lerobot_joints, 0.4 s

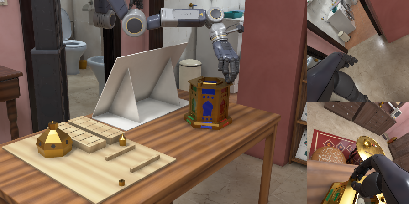R joints -10 39 11 51 -43 -80 77, 600 -275 176, 0 -1 -100, 30 -95 1, 6, tips 15 36 124, 24 56 125, 6 59 125, -10 40 62, -20 39 55. L joints 79 20 -11 119 9 -102 -3, 243 549 355, 0 0 -100, -50 -86 0, 96, tips 15 12 123, 21 -106 124, 4 -106 125, -13 -107 122, -28 -104 102. Torso joints 792. Base. Camera 283 -1621 553, 3 94 -33, 100 -3 1
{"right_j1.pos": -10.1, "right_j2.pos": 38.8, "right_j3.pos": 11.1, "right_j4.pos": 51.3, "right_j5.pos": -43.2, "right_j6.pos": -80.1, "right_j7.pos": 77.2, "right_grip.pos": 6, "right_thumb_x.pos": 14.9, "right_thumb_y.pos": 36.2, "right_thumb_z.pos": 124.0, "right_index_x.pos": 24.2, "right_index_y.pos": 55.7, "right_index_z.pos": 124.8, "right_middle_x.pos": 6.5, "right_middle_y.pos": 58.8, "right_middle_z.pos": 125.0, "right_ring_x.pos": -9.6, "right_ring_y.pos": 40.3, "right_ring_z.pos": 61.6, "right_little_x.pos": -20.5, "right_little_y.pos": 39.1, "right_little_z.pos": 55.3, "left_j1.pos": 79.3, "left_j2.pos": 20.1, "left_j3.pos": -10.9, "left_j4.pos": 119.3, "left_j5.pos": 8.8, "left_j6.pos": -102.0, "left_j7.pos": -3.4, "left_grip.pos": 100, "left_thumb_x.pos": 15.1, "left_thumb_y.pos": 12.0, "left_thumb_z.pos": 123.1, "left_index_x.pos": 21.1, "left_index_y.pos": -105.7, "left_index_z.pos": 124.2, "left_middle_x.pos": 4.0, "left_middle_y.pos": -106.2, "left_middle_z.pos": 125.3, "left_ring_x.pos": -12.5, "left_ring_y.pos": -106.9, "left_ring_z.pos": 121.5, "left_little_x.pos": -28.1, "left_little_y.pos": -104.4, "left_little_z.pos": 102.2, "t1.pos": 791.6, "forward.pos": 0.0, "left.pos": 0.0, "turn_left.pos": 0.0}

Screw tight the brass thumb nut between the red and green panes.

{"right_j1.pos": -8.4, "right_j2.pos": 55.2, "right_j3.pos": 15.0, "right_j4.pos": 24.0, "right_j5.pos": -48.3, "right_j6.pos": -89.8, "right_j7.pos": 108.7, "right_grip.pos": 0, "right_thumb_x.pos": 18.3, "right_thumb_y.pos": 54.1, "right_thumb_z.pos": 116.8, "right_index_x.pos": 22.2, "right_index_y.pos": 49.7, "right_index_z.pos": 121.8, "right_middle_x.pos": 5.6, "right_middle_y.pos": 49.8, "right_middle_z.pos": 120.8, "right_ring_x.pos": -9.5, "right_ring_y.pos": 41.1, "right_ring_z.pos": 57.3, "right_little_x.pos": -20.8, "right_little_y.pos": 40.0, "right_little_z.pos": 52.2, "left_j1.pos": 79.4, "left_j2.pos": 20.0, "left_j3.pos": -10.9, "left_j4.pos": 119.5, "left_j5.pos": 8.8, "left_j6.pos": -102.1, "left_j7.pos": -3.4, "left_grip.pos": 100, "left_thumb_x.pos": 15.1, "left_thumb_y.pos": 12.0, "left_thumb_z.pos": 123.1, "left_index_x.pos": 21.1, "left_index_y.pos": -105.7, "left_index_z.pos": 124.2, "left_middle_x.pos": 4.0, "left_middle_y.pos": -106.2, "left_middle_z.pos": 125.3, "left_ring_x.pos": -12.5, "left_ring_y.pos": -106.9, "left_ring_z.pos": 121.5, "left_little_x.pos": -28.1, "left_little_y.pos": -104.4, "left_little_z.pos": 102.2, "t1.pos": 791.6, "forward.pos": 0.0, "left.pos": 0.0, "turn_left.pos": 0.0}
